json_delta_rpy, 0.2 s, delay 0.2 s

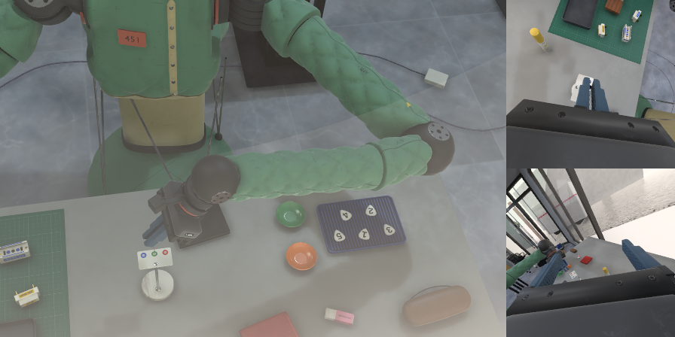R 816 -354 406, 39 92 -7, 89 -39 -23, 110. L 678 7 196, 13 -59 -80, -97 -22 0, 6. Camera 1330 81 1411, -55 9 -83, 6 100 7

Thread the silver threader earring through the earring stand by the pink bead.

{"left": {"position": {"x": 0.0, "y": -0.4, "z": -9.2}, "grip": 0.03}}
